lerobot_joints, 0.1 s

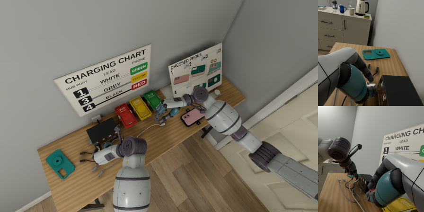R joints 43 19 -18 77 96 -65 -45, 752 -39 132, -5 70 -71, 52 62 58, 0, tips 21 43 153, 24 72 155, 9 54 90. L joints 47 25 -40 88 -8 -99 141, 809 283 64, 64 4 -77, 17 -98 9, 5, tips 18 -41 152, 24 -76 155, 9 -55 92. Torso joints 549. Base. Camera 481 244 926, 36 -36 -86, -58 -81 9
{"right_j1.pos": 43.2, "right_j2.pos": 19.1, "right_j3.pos": -18.5, "right_j4.pos": 77.5, "right_j5.pos": 95.7, "right_j6.pos": -65.1, "right_j7.pos": -44.9, "right_grip.pos": 0, "right_thumb_x.pos": 21.2, "right_thumb_y.pos": 43.1, "right_thumb_z.pos": 153.1, "right_index_x.pos": 24.2, "right_index_y.pos": 71.8, "right_index_z.pos": 154.8, "right_middle_x.pos": 8.8, "right_middle_y.pos": 54.3, "right_middle_z.pos": 89.6, "left_j1.pos": 46.9, "left_j2.pos": 24.9, "left_j3.pos": -39.8, "left_j4.pos": 88.2, "left_j5.pos": -8.4, "left_j6.pos": -99.4, "left_j7.pos": 140.6, "left_grip.pos": 4, "left_thumb_x.pos": 18.3, "left_thumb_y.pos": -40.7, "left_thumb_z.pos": 152.2, "left_index_x.pos": 23.9, "left_index_y.pos": -76.4, "left_index_z.pos": 154.8, "left_middle_x.pos": 8.9, "left_middle_y.pos": -54.8, "left_middle_z.pos": 92.3, "t1.pos": 549.5, "forward.pos": 0.0, "left.pos": 0.0, "turn_left.pos": 0.0}

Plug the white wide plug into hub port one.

{"right_j1.pos": 43.2, "right_j2.pos": 19.1, "right_j3.pos": -18.5, "right_j4.pos": 77.5, "right_j5.pos": 95.6, "right_j6.pos": -65.1, "right_j7.pos": -44.9, "right_grip.pos": 8, "right_thumb_x.pos": 21.2, "right_thumb_y.pos": 36.9, "right_thumb_z.pos": 153.1, "right_index_x.pos": 23.1, "right_index_y.pos": 79.0, "right_index_z.pos": 155.0, "right_middle_x.pos": 8.8, "right_middle_y.pos": 54.4, "right_middle_z.pos": 93.1, "left_j1.pos": 45.9, "left_j2.pos": 28.2, "left_j3.pos": -38.3, "left_j4.pos": 91.7, "left_j5.pos": -2.2, "left_j6.pos": -96.7, "left_j7.pos": 133.5, "left_grip.pos": 11, "left_thumb_x.pos": 21.0, "left_thumb_y.pos": -34.5, "left_thumb_z.pos": 152.8, "left_index_x.pos": 22.9, "left_index_y.pos": -81.0, "left_index_z.pos": 154.7, "left_middle_x.pos": 8.8, "left_middle_y.pos": -55.1, "left_middle_z.pos": 91.7, "t1.pos": 549.4, "forward.pos": 0.0, "left.pos": 0.0, "turn_left.pos": 0.0}
